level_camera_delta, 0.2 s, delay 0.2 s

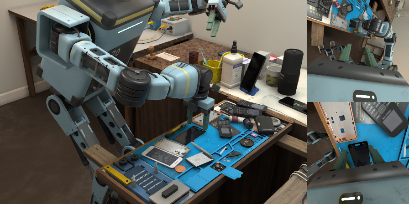R 171 741 1205, 2 100 3, 73 1 -68, 63. L 238 446 1451, -29 69 -66, -47 -70 -53, 41. Base. Camera 1535, 0 47 88, 100 0 0

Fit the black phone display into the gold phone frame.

R501505499500500500519 L500500500
